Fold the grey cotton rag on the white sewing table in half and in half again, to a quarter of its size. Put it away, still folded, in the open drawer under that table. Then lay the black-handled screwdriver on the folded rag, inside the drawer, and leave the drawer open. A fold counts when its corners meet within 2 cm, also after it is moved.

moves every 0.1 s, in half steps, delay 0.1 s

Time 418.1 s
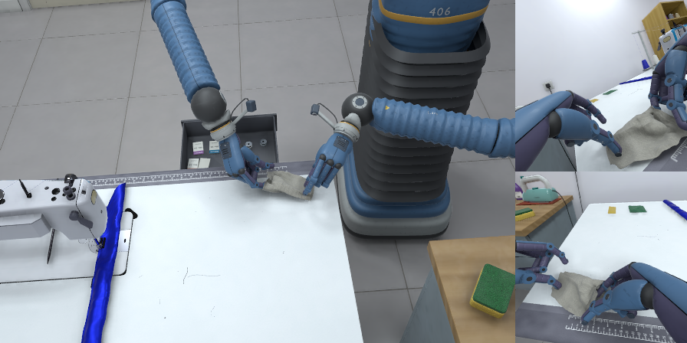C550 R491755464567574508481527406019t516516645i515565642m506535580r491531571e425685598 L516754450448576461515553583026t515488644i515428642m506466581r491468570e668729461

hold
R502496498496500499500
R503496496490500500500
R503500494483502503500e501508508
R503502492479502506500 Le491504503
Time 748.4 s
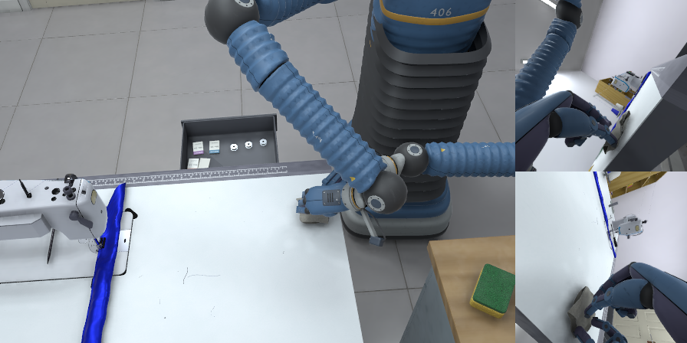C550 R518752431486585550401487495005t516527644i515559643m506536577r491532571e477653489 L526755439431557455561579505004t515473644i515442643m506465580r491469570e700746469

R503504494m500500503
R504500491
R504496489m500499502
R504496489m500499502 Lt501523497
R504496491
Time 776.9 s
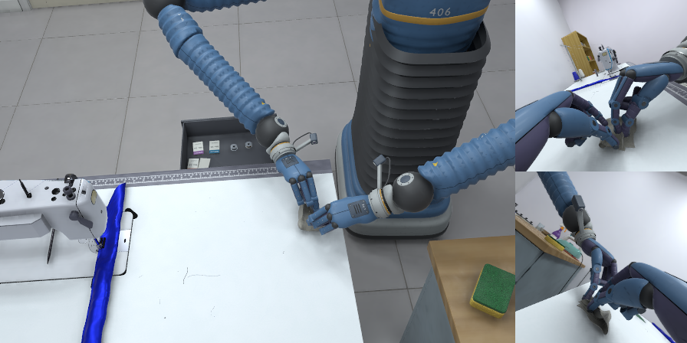C550 R519757433532570436516430431000t516536643i514550643m506537573r491536557e426689570 L521756425453584527585534541011t516477644i515437642m506466581r491469570e674671454

L499498484m501500500
L501498484t499503500
L501498484t498503500
L501498486t498504500
L501498486t497503500
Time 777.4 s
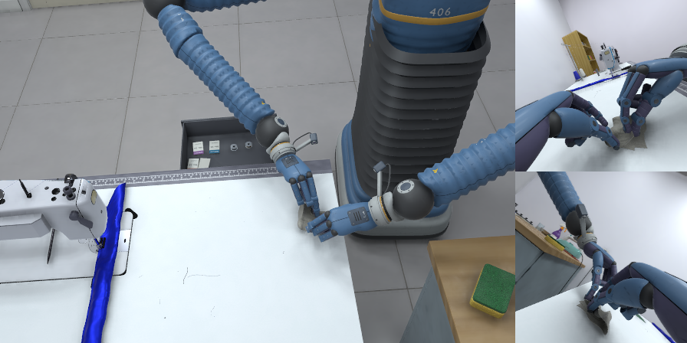C550 R519757433532570436516430431000t516536643i514550643m506537573r491536557e426689570 L521756421453584527585534540012t517479645i515437642m506466581r491469570e672672454

L501498484
L503498484t496503500
L502498486
L501498484t495503499
L501498484m500499500
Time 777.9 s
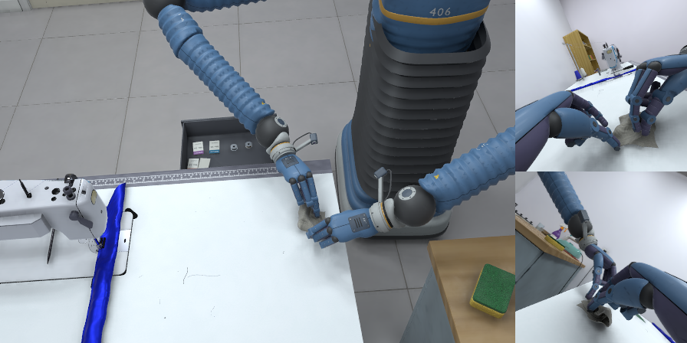C550 R519757433532570436516430431000t516536643i514550643m506537573r491536557e426689570 L521756416453584527585534541013t517480645i515437642m506467581r491469570e671674454

L501496486t495502499
L504484491t495502499
L505468495t495502499
L507458495t498501500
L509460496t500501500
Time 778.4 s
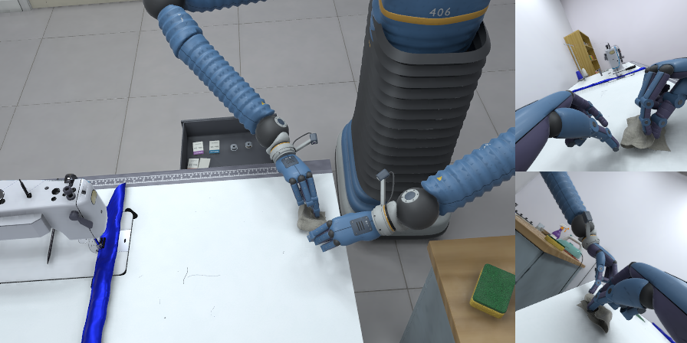C550 R519757433532570436516430431000t516536643i514550643m506537573r491536557e426689570 L521752413453584526585534541013t515480644i515437642m506466580r491469570e670672454

L506476499
L504488501
hold
Lt499500500
hold
Lt499501499
L502496500t499501499
Lm500499501
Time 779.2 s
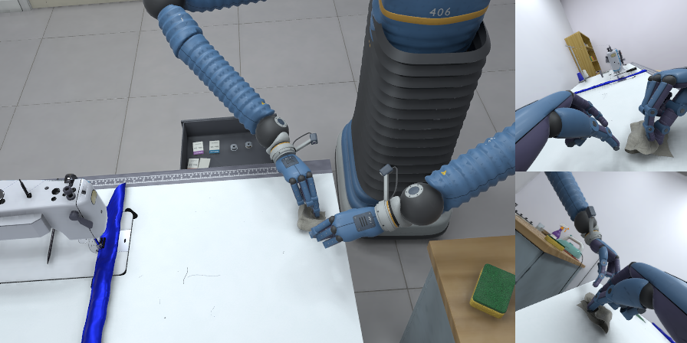C550 R519757433532570436516430431000t516536643i514550643m506537573r491536557e426689570 L522748412453584526585534540012t516478644i515437642m506466580r491469570e671669454

hold
hold
L496496520m500500501
L489498537
L484502546
L484508546
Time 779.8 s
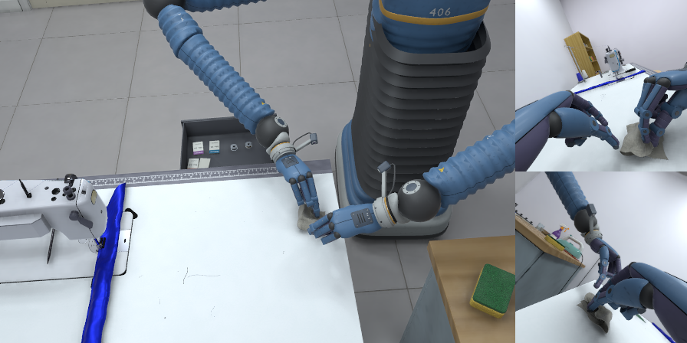C550 R519757433532570436516430431000t516536643i514550643m506537573r491536557e426689570 L521748416453584526585534540011t516477644i515437642m506466581r491469570e671668454

L490514533500498500500
L497520516
L499522504500500500500
L500522500
L501512494
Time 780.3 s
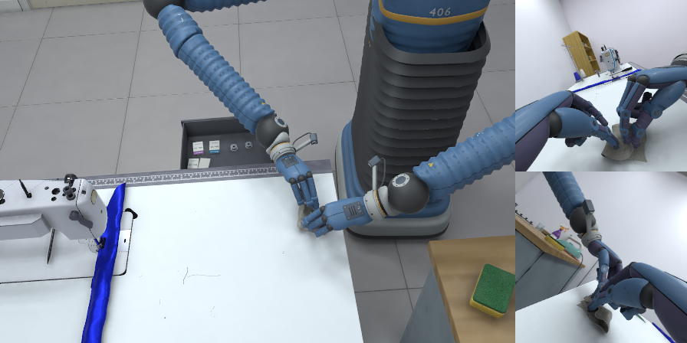C550 R519757433532570436516430431000t516536643i514550643m506537573r491536557e426689570 L518754422453585526585534541011t516477644i515437642m506466581r491469570e669670454

L501502486
L499498482
L501498484t498503500m501500500
L501498484t498504500
L501496482
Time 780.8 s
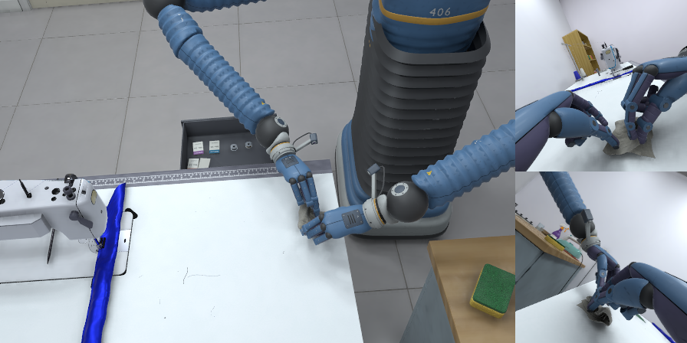C550 R519757433532570436516430431000t516536643i514550643m506537573r491536557e426689570 L517756419453585526585534541012t516478644i515437642m506466581r491469570e668672454

L499494486t497503500
L498488487t496503500
L496474501t496502500
L493464517t498501500
L490474535t498500500
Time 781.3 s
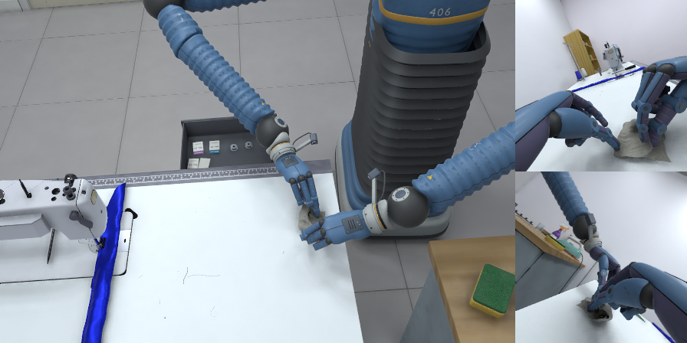C550 R519757433532570436516430431000t516536643i514550643m506537573r491536557e426689570 L517754415453585526585534541013t517480645i515437642m506467581r491469570e666672454

L486492544
L490510533
L498518514
L502518500
L501512494
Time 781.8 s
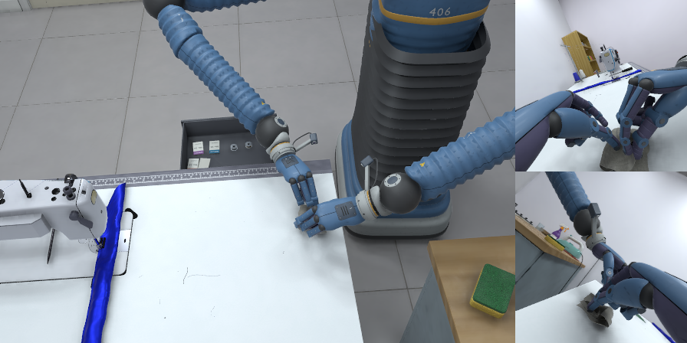C550 R519757433532570436516430431000t516536643i514550643m506537573r491536557e426689570 L514753422453585526585534541013t517479645i515437642m506467581r491469570e665669455

L500506490e488528498
L501502486
L501500482
L499498482t496502499
L501496482t496502499
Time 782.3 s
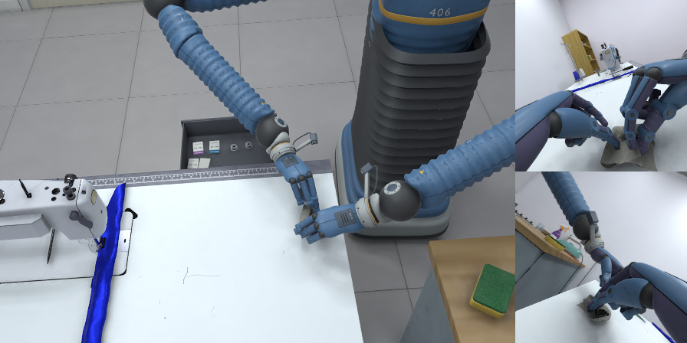C550 R519757433532570436516430431000t516536643i514550643m506537573r491536557e426689570 L514756419453585526585534541013t518479645i515437642m507467581r491469570e664673454

L505492483t495501499
L515478484t495502499
L525464484
L529458485t498502500
L524466488
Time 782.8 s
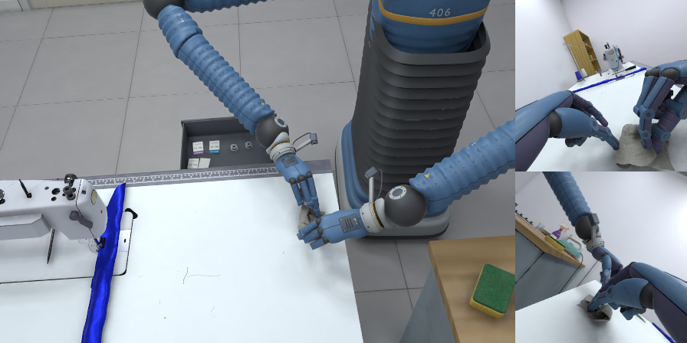C550 R519757433532570436516430431000t516536643i514550643m506537573r491536557e426689570 L516752414453585526585534541012t516478644i515437642m506466581r491469570e666672454

L513480494
R502498500
L502496502
hold
Lt499501499m500499500
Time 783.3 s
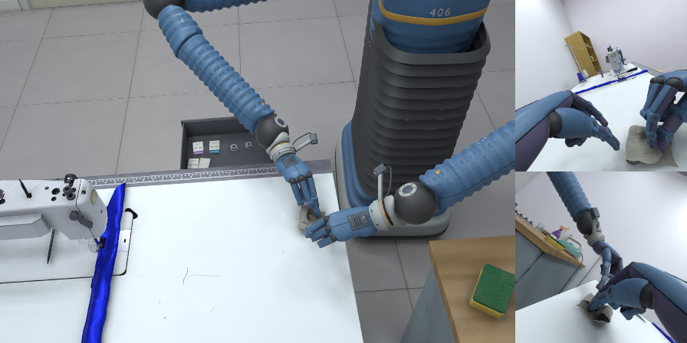C550 R519757433532570436516430431000t516536643i514550643m506537573r491536557e426689570 L519748412453585526585534541013t516479645i515437642m506466581r491469570e668669454

L501498504501504496500
L501500506503510492500
L498500512506516489500
L497502516507522485500e448506505
L497502518507524481500m500500501e444512506
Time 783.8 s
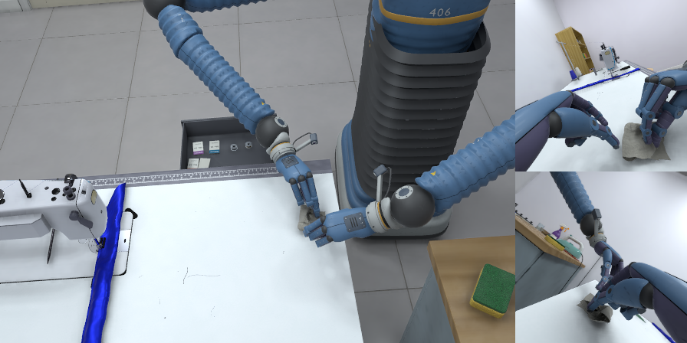C550 R519757433532570436516430431000t516536643i514550643m506537573r491536557e426689570 L519749414461586532590527534011t517477644i515437642m506465581r491469570e664667455

L499506518508526479500e444526506
L496504520508526479500e436530507
L496506520508526479500e433538508
L496506520507526481500e435542511
L497506518509524481500e431550512
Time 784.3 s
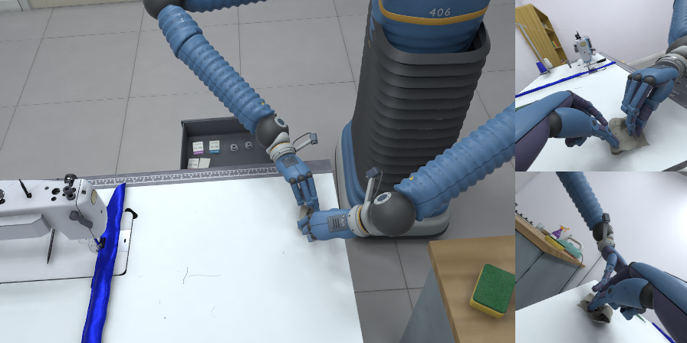C550 R519757433532570436516430431000t516536643i514550643m506537573r491536557e426689570 L519751420487588545599508513011t517477644i515437642m506466581r491469570e652671457

L498504514507520485500e439544513
L499504508504514489500e451538514
Rm500500496 L499506508e462534505
L497514508t499503498e477536504
L495514505500502500500e481538507
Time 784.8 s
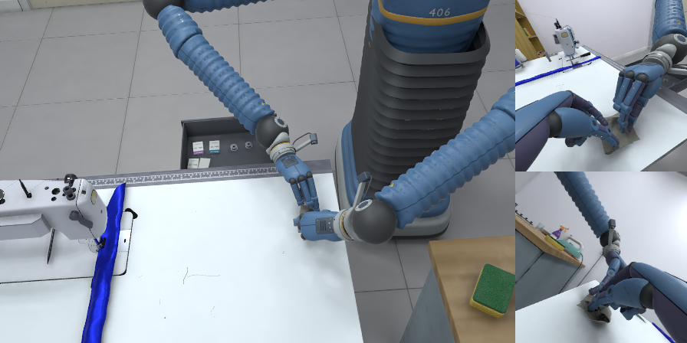C550 R519757433532570436516430431000t516537643i514550643m506537572r491536557e426689570 L519754422503587550600497500011t517477644i515437642m506466581r491469570e641679458

L495514503t499504499e478534508
Rm501500496 Lt498505499e482524507
hold
hold
L502498502
Lt498504500m500500499
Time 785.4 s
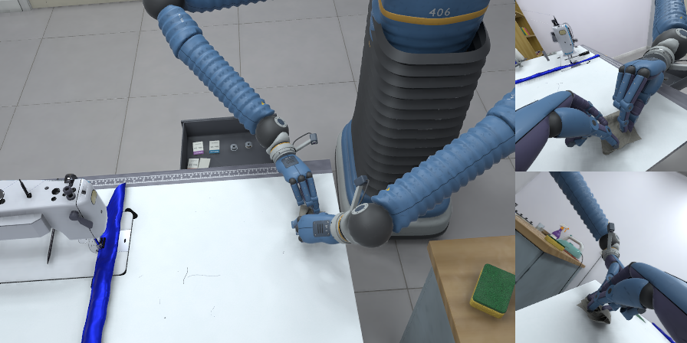C550 R519757433532570436516430431000t516536643i514550643m507537571r491536557e426689570 L518757423503587550600497499010t517476644i515437642m506465581r491469570e640683459

L502498502
L503500505
L503502507
L503504507
L503506507
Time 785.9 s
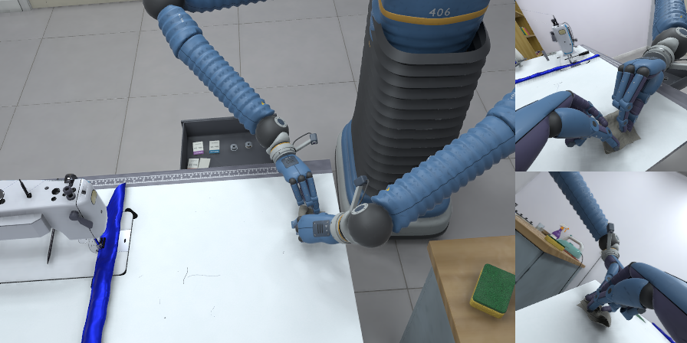C550 R519757433532570436516430431000t516536643i514550643m507537571r491536557e426689570 L518757423503587550600497499013t516479644i515437642m506466580r491469570e640684459

Li499499501
Lt498501500
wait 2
Lt497501500i499498502
Rt500514499i503485493m500500497r500500501 L503506505i499497502
R504492503t499505500i502493495m500499501r500498504
R503488505t499493501i501504498m500498505r500499508 L503506505
R501486504t498486501i500509499m500496507r500496510
